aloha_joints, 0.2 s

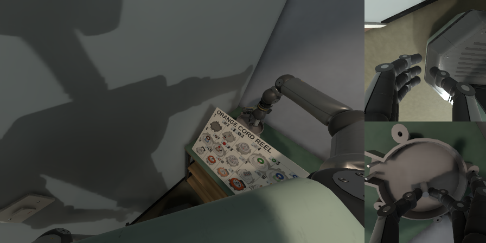R joints 51 64 -57 66 -76 -15 102, 524 -563 875, 9 -3 -100, 95 -29 9, 8, tips 0 -14 145, 23 78 145, 0 12 147, -23 78 145. L joints 19 25 -128 49 0 -18 -146, 120 283 435, 1 -1 -100, 1 -100 1, 13, tips 0 17 145, 23 -15 147, 0 -15 147, -23 -15 147. Torso joints 818. Base. Head -14 52. Camera 127 -20 1538, 60 -15 -79, -24 -97 0
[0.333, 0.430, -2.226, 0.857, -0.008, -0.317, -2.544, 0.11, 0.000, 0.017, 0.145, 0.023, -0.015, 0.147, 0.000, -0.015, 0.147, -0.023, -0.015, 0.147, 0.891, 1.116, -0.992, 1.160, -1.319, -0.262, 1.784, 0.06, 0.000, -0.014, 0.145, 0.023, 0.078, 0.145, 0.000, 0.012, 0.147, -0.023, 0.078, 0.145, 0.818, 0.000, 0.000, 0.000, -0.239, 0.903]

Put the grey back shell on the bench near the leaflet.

[0.333, 0.430, -2.226, 0.855, -0.009, -0.316, -2.544, 0.11, 0.000, 0.017, 0.145, 0.023, -0.015, 0.147, 0.000, -0.015, 0.147, -0.023, -0.015, 0.147, 0.827, 1.209, -0.990, 1.268, -1.281, -0.201, 1.653, 0.00, 0.000, 0.002, 0.137, 0.023, 0.077, 0.145, 0.000, -0.014, 0.133, -0.023, 0.077, 0.145, 0.818, 0.000, 0.000, 0.000, -0.239, 0.903]
